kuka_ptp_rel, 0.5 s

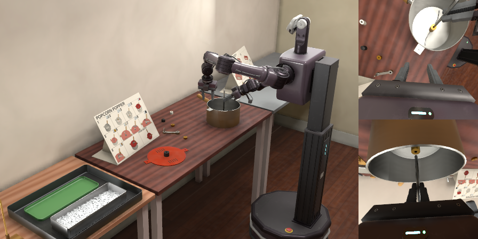R joints 43 33 -78 114 4 -66 64, 521 29 941, 78 26 -57, -31 95 0, 8. L joints 112 41 -116 91 -69 20 -111, 544 197 1000, 5 -16 -99, -95 -31 0, 48. Torso joints 749. Base. Camera -954 2463 2146, 55 -72 -43, -80 -60 0

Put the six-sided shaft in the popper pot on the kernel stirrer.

R: PTP_REL {A1 0.98, A2 -0.04, A3 -3.70, A4 -1.77, A5 3.94, A6 1.63, A7 -0.78}
R: GRIP(0.0)
L: PTP_REL {A1 0.02, A2 0.03, A3 0.01, A4 0.06, A5 0.00, A6 -0.02, A7 0.02}
